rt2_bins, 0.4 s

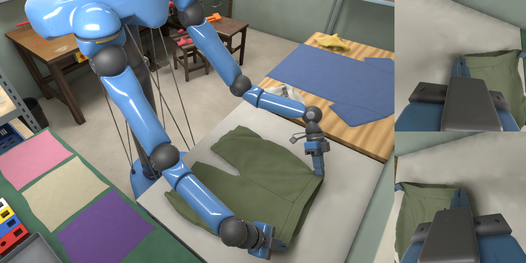R 764 -238 198, 54 49 -68, 29 -87 -40, 3. L 769 116 197, 52 -51 -68, -32 -86 40, 3. Base. Camera 755 -623 1047, -43 54 -72, 80 60 -3

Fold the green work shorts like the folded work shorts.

0 139 128 113 129 133 129 255 139 128 114 128 133 127 255 128 128 128
